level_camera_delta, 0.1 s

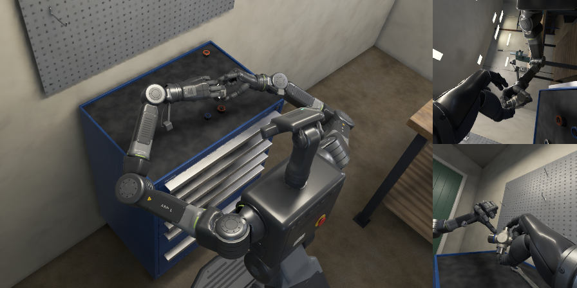R 130 1083 1117, -80 39 -45, -51 -84 17, 42, tips 9 10 124, 15 90 126, 6 45 62, -10 43 56, -22 42 51. L 92 1046 1073, 54 51 67, -81 53 26, 52, tips 15 -14 124, 24 -80 125, 6 -81 125, -10 -40 67, -22 -39 60. Base. Camera 1248, 8 78 63, 99 -10 0

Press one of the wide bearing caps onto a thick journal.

R507498497495499502485t503522497i501482500m500500500r500500500l500500500 L507507508502501499501t500500500i500500500m500500500l501500500 B500500500
